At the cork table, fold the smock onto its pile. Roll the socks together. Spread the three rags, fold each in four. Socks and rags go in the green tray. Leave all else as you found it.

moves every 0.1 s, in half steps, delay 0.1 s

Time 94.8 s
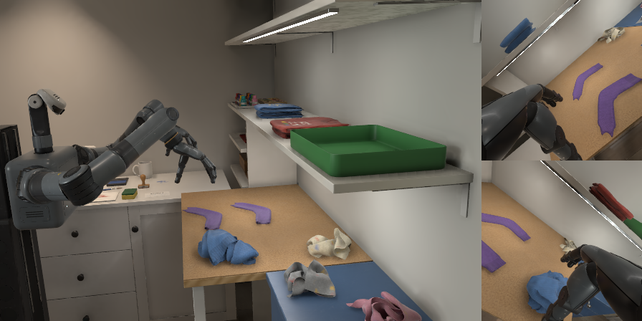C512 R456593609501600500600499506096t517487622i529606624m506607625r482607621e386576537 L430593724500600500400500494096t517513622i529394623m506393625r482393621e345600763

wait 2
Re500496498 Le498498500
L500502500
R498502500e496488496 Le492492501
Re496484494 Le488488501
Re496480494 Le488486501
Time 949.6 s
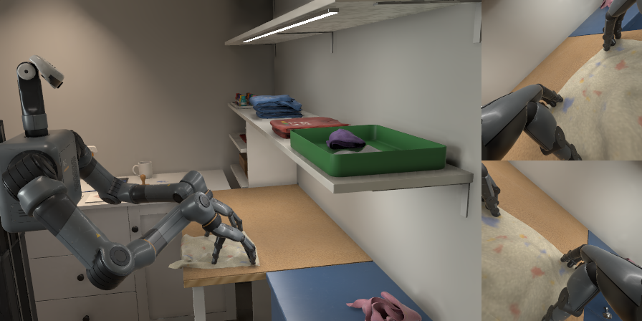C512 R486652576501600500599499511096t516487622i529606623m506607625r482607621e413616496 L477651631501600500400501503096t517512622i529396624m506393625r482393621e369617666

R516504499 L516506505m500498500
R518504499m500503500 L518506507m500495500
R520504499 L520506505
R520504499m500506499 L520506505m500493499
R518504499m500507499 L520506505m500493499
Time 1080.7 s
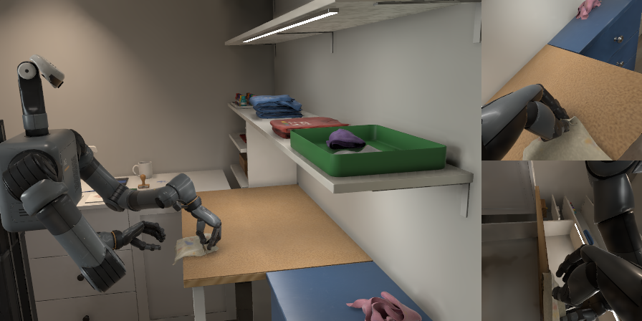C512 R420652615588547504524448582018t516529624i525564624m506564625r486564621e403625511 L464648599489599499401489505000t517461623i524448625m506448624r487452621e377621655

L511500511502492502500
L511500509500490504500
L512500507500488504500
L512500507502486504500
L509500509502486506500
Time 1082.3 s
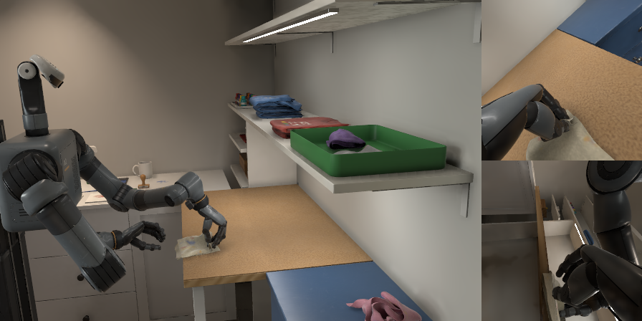C512 R420652615588547504524448582018t516529624i525564624m506564625r486564621e403625511 L468649603481598498402481488000t516461623i524448625m506448624r487452621e381620652

L490504499500502502500
hold
L498500500500500502500
L500500500
hold
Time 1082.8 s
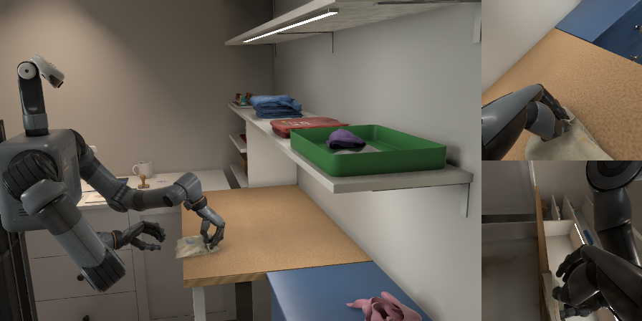C512 R420652615588547504524448582018t516529624i525564624m506564625r486564621e403625511 L466649603480598498403480489000t516461623i524448625m506448624r487452621e380621652

Lt504469486i498521491m500508496
Lt503479491i499513495m500503498r500495500
Lt501497498i500496500m500493500r499491500
Lt501509500i501488500m500489500r498480502
Lt501511500i501485500m500487501r499485501
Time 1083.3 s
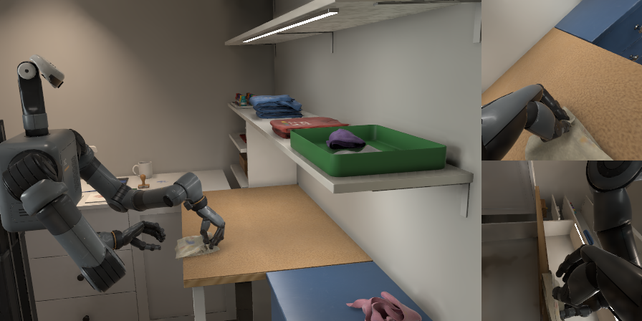C512 R420652615588547504524448582018t516529624i525564624m506564625r486564621e403625511 L466649603480598498403480489000t516462623i524447626m506445624r487446621e380621652

Lt501512501i501488498m500490501r499491499
Lt500506500m500495500
Lt500501500i500498500r500499499
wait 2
R500500498t500499500i500501500m500501500r500502500 L500492500t500501500i500499500m500499500r500499500
R500502494t500493500i501506500m500507500r499507500 L500482500t500507500i501494500m500493501r499493500
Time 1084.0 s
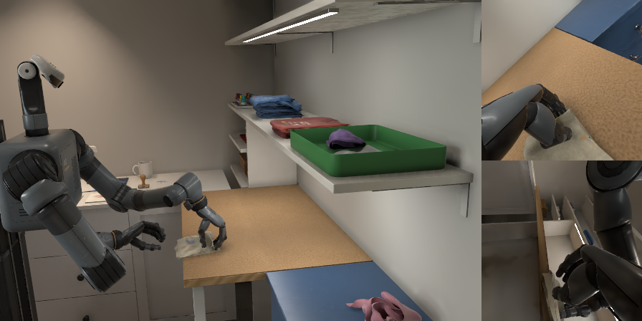C512 R420652615588547504524448582018t516529624i525564624m506564625r486564621e403625511 L466649603480598498403480489022t517473624i525434625m506434624r486434621e380621652

R503502492t500488500i501512500m500512500r499512500 L500472500t500512500i501488500m500488500r499489500e510490507
R503504488502500500500t500484500i502516500m500514500r499512500 L500466500500500498500t500516500i502484500m500485500r499485500
R503504484508500501500t500485500i501515500m500515500r499515500 L494460506500504494500t500513500i501487500m500487500r499488500
R505506480516500501500 L489458513501508486500r499492500
R505506480524498502500 L485466521499512478500m500497500
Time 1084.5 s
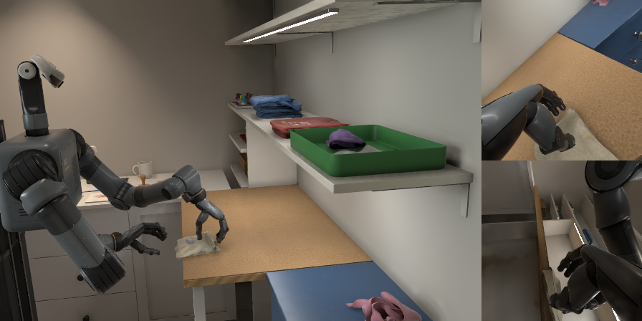C512 R421653612588547506524446581050t516514624i527580624m506579625r485579621e404624508 L466642603482598499402482490053t517488624i527418625m506418625r484419621e382619654

R503506484528498504500 L480476527500514474500
R503504488530498504500 L476484528500514472500
R505502488530498504500 L476490524500514472500
R505502488528498502500 L476492522500514472500
R505504486524498502500 L472496522500512470500
